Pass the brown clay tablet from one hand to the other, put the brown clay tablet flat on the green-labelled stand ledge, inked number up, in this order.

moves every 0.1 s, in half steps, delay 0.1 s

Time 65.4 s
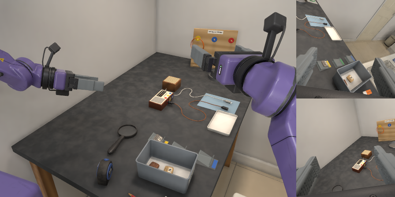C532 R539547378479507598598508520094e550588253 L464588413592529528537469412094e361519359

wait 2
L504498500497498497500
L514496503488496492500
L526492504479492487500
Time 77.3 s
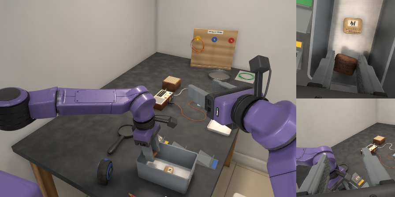C532 R533568372460516590592500540056e546597248 L506645397519598499459507409038e415584374

R486536488496488491500 L500434485470488495500
R487538490496488491500 L501454482462484492500
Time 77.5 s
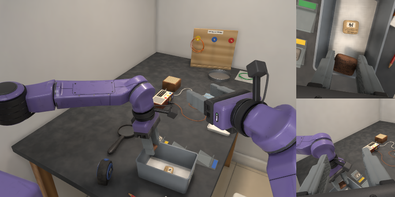C532 R532571371458518589590498543056e546598248 L506638396520598495461503408038e414581375

R487538490497488493500 L502470480457480490500
R487538490496488491500 L502476480454478489500
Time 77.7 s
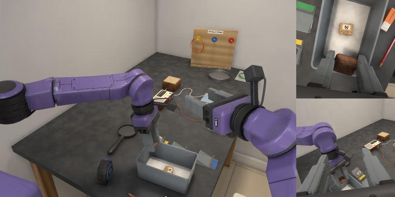C532 R531574370456520587589496546056e545599247 L506635394522597486465495407038e414580375

R487536490496486491500 L502478480452478490500
R486536488496486491500 L502476480452478490500
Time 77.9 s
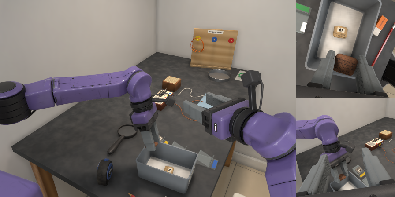C532 R530577369453522585587494549056e545600247 L506632392527593474471482406038e413581376

R487536490497486493500 L504476479450480490500
R487536490497488493500 L504478479452480490500
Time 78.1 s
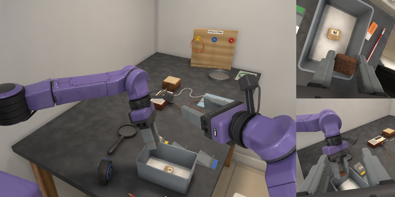C532 R529579369451523584585493552056e544600247 L506631391530589466475473407038e413582376

R487536490497488493500 L504476479452480490500
R486536488496488491500 L502476480452478490500
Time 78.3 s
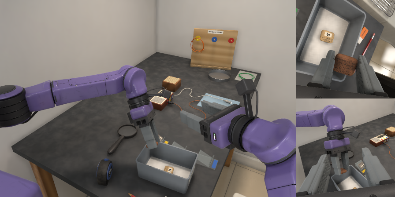C532 R528583368448525582583492555056e544601246 L507629389535582455480460411038e412584377

R486538488496488491500 L503474481452478490500
R486538488496488491500 L503474481450478490500
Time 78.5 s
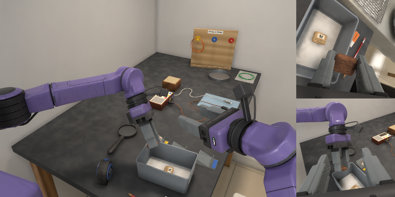C532 R527586367446527580581490558056e544601246 L507627388540575447484449415038e411586378

R487538490496488491500 L505474481452478490500
R489536489496486491500 L503474481452478490500
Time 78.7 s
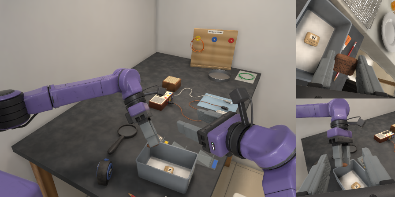C532 R526589366445529578579489560056e543601246 L508625386545567441487439422038e409589379

R489536489496486491500 L504474483452478490500
R487536490496486491500 L503472486451478488500
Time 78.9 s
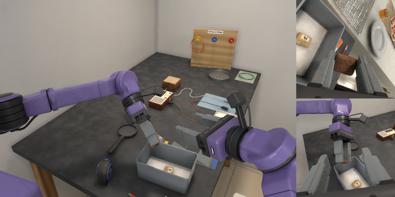C532 R526591366443531576577488562056e543601246 L508624385549560437489433427038e408590379

R487536490497488493500 L505472485451480488500
R487536490497488493500 L503472486451478488500
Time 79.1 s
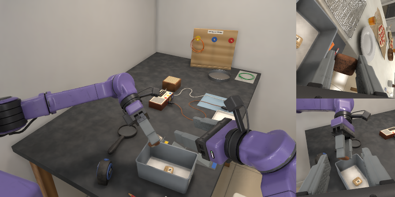C532 R525593365441533574575487565056e543601246 L508622384554551433491424435038e405594380

R487534495497490493500 L505472485452478490500
R485530500497490493500 L503472488452478490500
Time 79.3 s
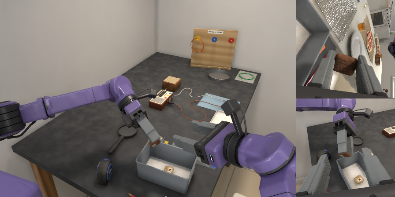C532 R524597364439535571572486568056e543601245 L509619383561538430492415447038e401600381

R483524507 L503472488452478490500
R481518512498494494500 L502472488450480489500
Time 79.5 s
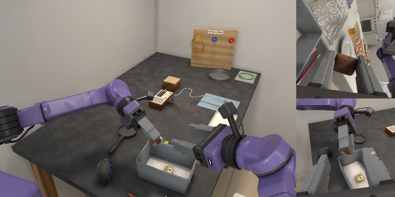C532 R522599364438536570570485570056e544600246 L509617382565528430493410458038e399604381

R480514515 L502472490451480488500
R479512517498496496500 L502472490452478490500
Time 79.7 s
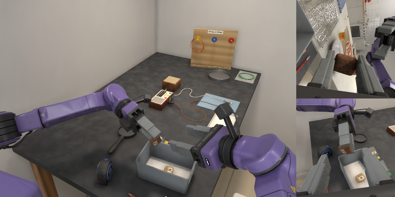C532 R521600365438537569569485571056e544600246 L509616381569520430493406466038e398607381

R479512517498496496500 L503472492452478490500
R480514519498494496500 L501472493452478490500
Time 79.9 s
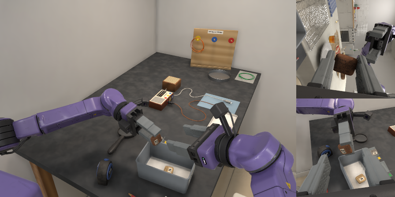C532 R519601367437538568568484572056e546598248 L510613380574507433491402480038e394614379

R480512519 L501472493452480490500
R482512519499496498500 L501474493455480491500
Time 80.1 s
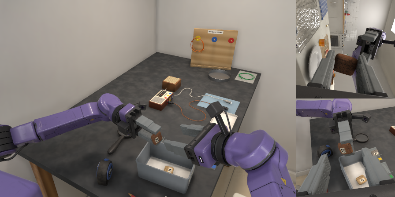C532 R518602368437539567567484572056e546597249 L510611380577499436490401489038e393616378

R485508515499498498500 L500478496462484492500
R487506510499498498500 L499484498471486493500
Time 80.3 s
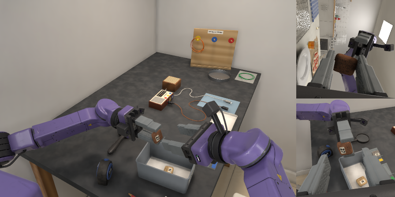C532 R517603369436539566566484573056e547596250 L510609379580490441488401500038e391621375

R492504506
hold
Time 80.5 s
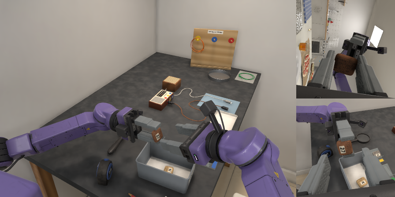C532 R516603370436540566566484574056e548595251 L510608379582484444486401507038e390624373

L500498500
R500500500
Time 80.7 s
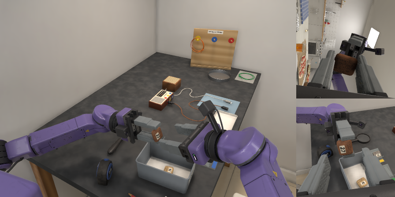C532 R516603370436540566566483574056e548594251 L510608379582482446485402509038e389626372

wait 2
R494504507500498500496
R487510514499496503500
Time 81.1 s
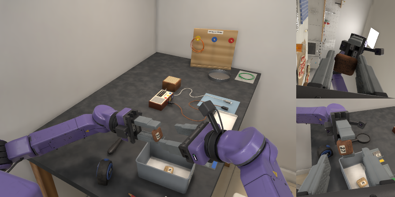C532 R516603370436540566566483574056e548594251 L510608379582482446485402509038e390626372

R474518526499494503500
R465524536499494503500
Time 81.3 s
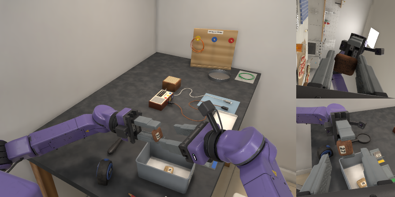C532 R515604371436540565565484574052e549593252 L510608379582482446485402509038e390626372

R464526537
R466524534
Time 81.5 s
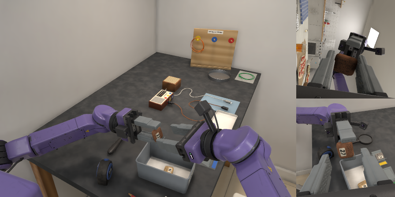C532 R513605373434540564564485575052e550590255 L510608379582482446485402509038e390626372

R474518526500498500500
R481512517
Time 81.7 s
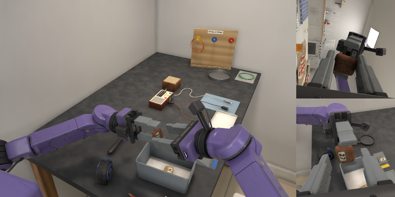C532 R509608377433540563563485576052e552585259 L510608379582482446485402509038e390626372

hold
hold
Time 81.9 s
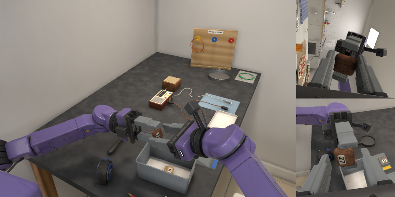C532 R508609378433540563563485576052e552583260 L510608379582482446485402509038e390626372

hold
hold
